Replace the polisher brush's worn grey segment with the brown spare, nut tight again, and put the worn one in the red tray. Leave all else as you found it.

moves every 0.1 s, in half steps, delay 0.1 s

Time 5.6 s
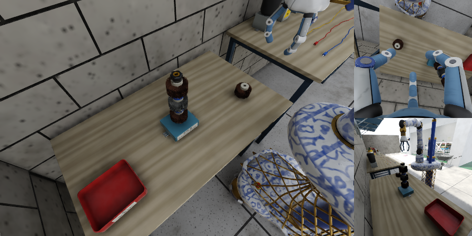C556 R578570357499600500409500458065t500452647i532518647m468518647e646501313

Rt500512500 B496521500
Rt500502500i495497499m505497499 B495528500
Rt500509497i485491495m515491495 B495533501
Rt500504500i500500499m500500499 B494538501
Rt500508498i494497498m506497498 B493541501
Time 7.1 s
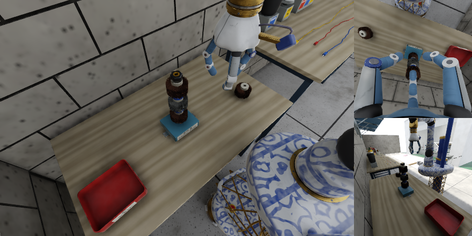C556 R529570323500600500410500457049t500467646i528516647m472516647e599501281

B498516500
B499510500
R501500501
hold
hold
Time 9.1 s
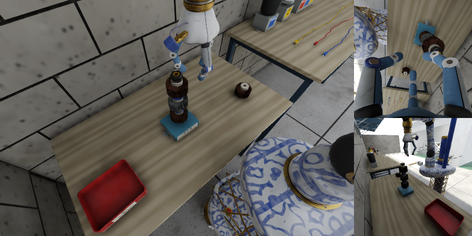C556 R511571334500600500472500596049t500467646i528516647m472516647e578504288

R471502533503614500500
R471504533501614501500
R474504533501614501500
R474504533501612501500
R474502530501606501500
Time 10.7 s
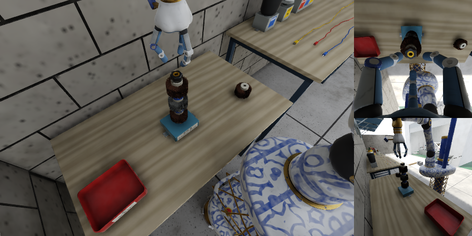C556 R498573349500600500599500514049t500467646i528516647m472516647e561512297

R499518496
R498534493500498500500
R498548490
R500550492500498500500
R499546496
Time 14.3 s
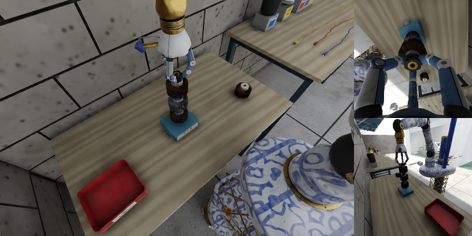C556 R498588347500600500510500600028t500477646i519510646m481511646e563512300

R500496500499380499500
R501496501497378500500
R501496501499380501500
R501496501500380500500i476486485m525487485
R501496501500380500500
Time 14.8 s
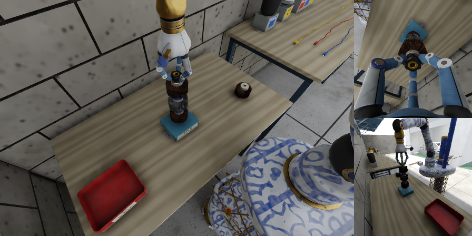C556 R498588347500600500423500563028t500477646i520510646m482511646e565512303

R501496501499380499500
R501496501499380499500
R501496501500380500500
R501496501500380500500
R501496501500380500500
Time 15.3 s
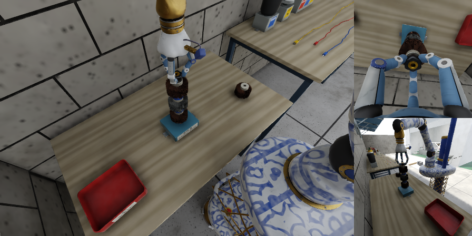C556 R498588347500600500408500460028t500478646i520511646m482512646e568513307

R501496501500378500500i475486485m524485485
R501496501500380500500
R501496501500380500500
R501496501500382500500
R501496501500380500500
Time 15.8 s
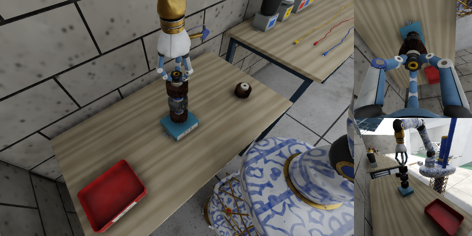C556 R498588347500600500493500400028t500478646i519511646m481511646e570514311

R501496501500386500500t500515494i481488490m519489490
R500496503500428500500t500505498i493496497m507496497
R500496503500472500500t500499500i501500500m500501500
Rt500499500i501500500m500501500
R500498500t500498500i502500500m500501500
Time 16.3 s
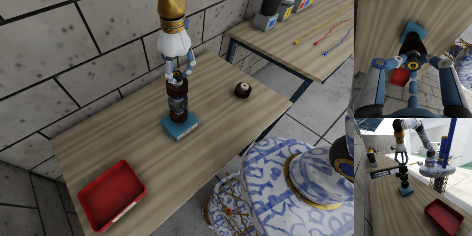C556 R498587347500600500563500423032t500477646i520513646m479513647e572515315

Rt500497500i502500500m500500499
Rt500494500i506502500m496502499
Rm495503499
Ri504502500
Rt500498501m497501501
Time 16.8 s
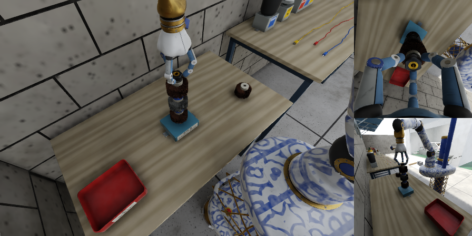C556 R498587347500600500563500422044t500471646i526515647m474516646e572515315

R500500500500508500500
R500500500500548500500
R500500500500592500500
R500498497500614500500
R501498499500620500500
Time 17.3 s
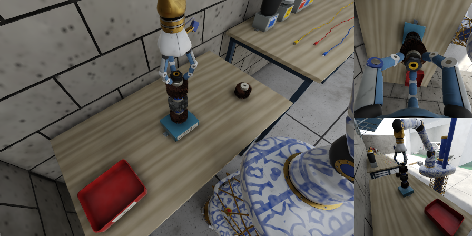C556 R498587347500600500524500403046t500469647i526515647m473516647e571514313

R500500500500620500500
R500500500501622499500
R500498500501622499500
R500498500500618500500
R500500500500620500500
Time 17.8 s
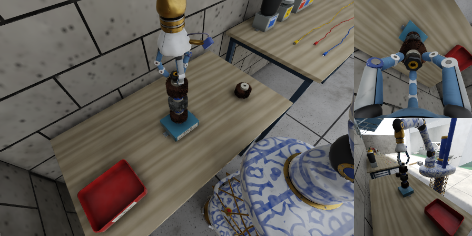C556 R498587347500600500425500434046t500469647i526515647m473516647e568513308

R500500500500622500500
R500500500501620499500
R500500500501618499500
R500500500500620500500
R501498499501620501500
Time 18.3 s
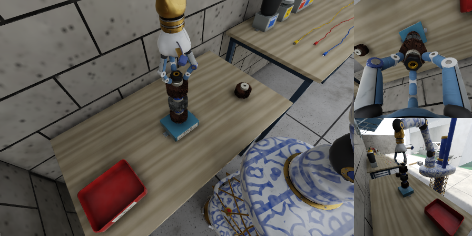C556 R498587347500600500411500546046t500469647i526515647m473516647e565512304

R501498499503620500500
R500500500501620499500
R499500501500618500500
R501500501501620501500
R501498499501620501500
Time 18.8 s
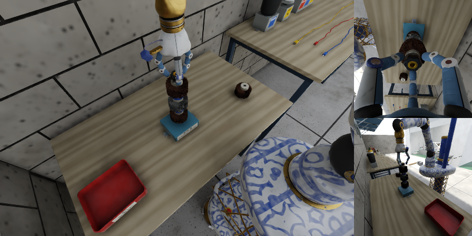C556 R498587347500600500489500599046t500469647i526515647m473516647e563512301

R500498500500620500500
R500500500500618500500
R500500500501620499500
R501500499501622499500
R500500500503612500500t500504500i497499500m503498500
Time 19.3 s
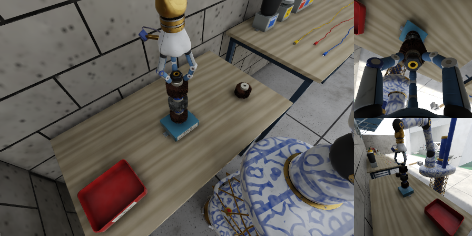C556 R498587346500600500583500555046t500469647i526515647m473516647e561512297

R500500500501572501500t500509500i493496500m508495500
Rt500512500i490494500m511494500
R500500500500504500500t500506498i493496498m508496497
Rt500512494i485492492m515492492
Rt500519490i477487486m523486485
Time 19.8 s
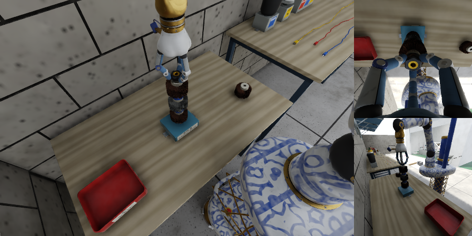C556 R498587346500600500599500515031t500477647i520512647m480512647e560512296

Rt500521490i475486485m525485485
Rt500520490i476486485
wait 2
R500496500500452500500t500517491i479487487m522487487
R500496500500402500500t500516492i480488488m520488488
R500496500499382499500t500515493i481488489m520488489
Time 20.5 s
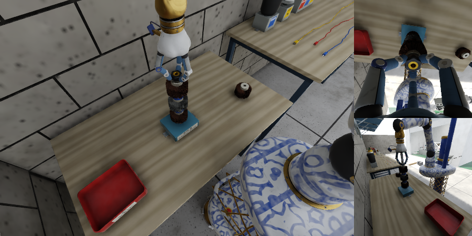C556 R498588346500600500588500547029t500478646i519512646m480511646e561512297

R500496500499380499500i482488490m519489490
R500498500499380501500t500514493i483489490
R501498499499380501500t500514494i484489491m518490490
R501498501500378500500
R500498500499380499500
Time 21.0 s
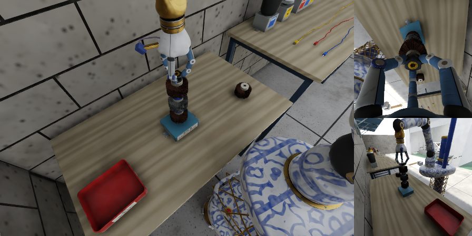C556 R498588346500600500510500599029t500478646i519511646m480511646e563512299

R500498500497378500500
R500498500497378500500
R500498500500378500500t500514494i485489492m517491491
R500498500500380500500
R500498500500380500500
